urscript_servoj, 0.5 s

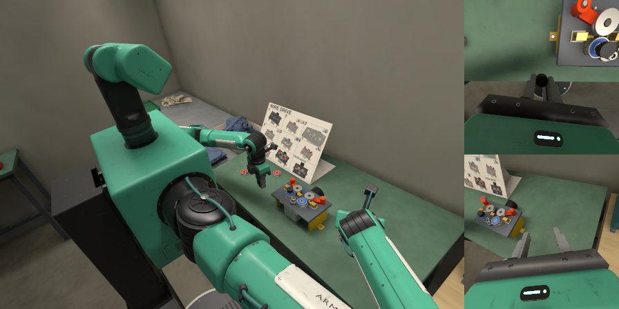R joints 80 85 -105 134 -138 31 40, 490 -302 218, 63 39 -68, 52 -85 -1, 50. L joints 50 34 -70 120 -121 102 68, 439 106 132, 0 0 -100, -16 -99 0, 24. Torso joints 778. Base. Camera -4 -575 851, 37 74 -56, 82 -54 -18
servoj([1.4050, 1.4836, -1.8334, 2.3359, -2.4006, 0.5345, 0.6991]) # right
rq_move(139) # right
servoj([0.8758, 0.5915, -1.2153, 2.1002, -2.1062, 1.7822, 1.1816]) # left
rq_move(200) # left
set_torso([0.778])
set_base([0.000, 0.000, 0.0000])

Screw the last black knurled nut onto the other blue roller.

servoj([1.4035, 1.4834, -1.8341, 2.3357, -2.4047, 0.5330, 0.7015]) # right
servoj([1.0157, 0.5013, -1.3106, 2.0304, -2.0240, 1.7527, 1.6450]) # left
rq_move(223) # left
set_torso([0.779])
set_base([0.000, 0.000, -0.0001])
